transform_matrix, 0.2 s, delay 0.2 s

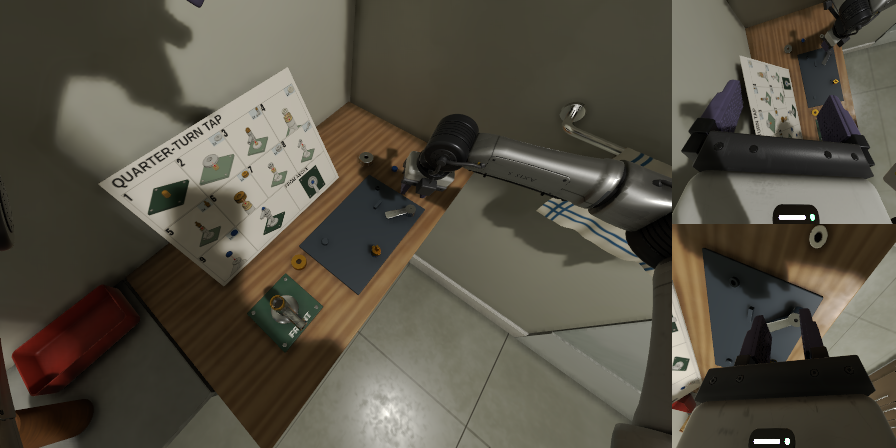R 571 -224 93, 19 5 -98, -25 -96 -10, 37. L 530 103 518, 48 -54 -70, -87 -42 -27, 94. Base. Head -4 62. Camera 225 -5 575, 47 -4 -88, -8 -100 0
right matrix: 0.949 -0.253 0.189 0.571 -0.267 -0.962 0.051 -0.224 0.169 -0.099 -0.981 0.093; gripper: 0.037
left matrix: 0.151 -0.866 0.477 0.530 -0.729 -0.423 -0.538 0.103 0.668 -0.266 -0.695 0.518; gripper: 0.094
base: 0.000 0.000 0.000
head: -0.077 1.075

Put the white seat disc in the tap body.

right matrix: 0.965 -0.262 0.009 0.621 -0.262 -0.965 0.003 -0.279 0.008 -0.006 -1.000 0.069
left matrix: 0.151 -0.866 0.477 0.530 -0.729 -0.423 -0.538 0.104 0.668 -0.266 -0.695 0.518
head: -0.074 1.073
